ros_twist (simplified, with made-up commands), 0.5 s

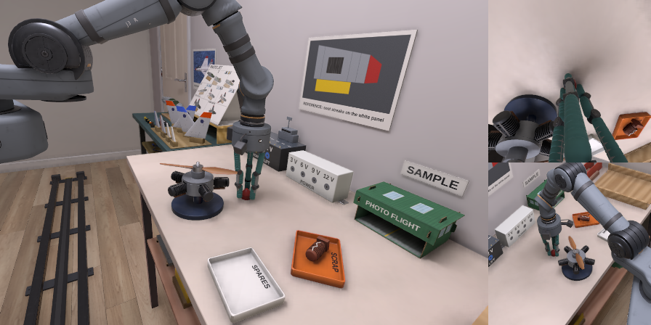R 535 -292 819, -1 0 -100, 89 -45 -1, 26. Base. Camera 20 -674 1155, 74 57 -36, 63 -77 6

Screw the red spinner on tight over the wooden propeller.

twist: {linear: {x: -0.001, y: 0.001, z: 0.068}, angular: {x: 0.00, y: 0.00, z: 0.05}}
gripper: {position: 0.001}
cmd_vel: {linear: {x: 0.000, y: 0.000}, angular: {z: 0.000}}
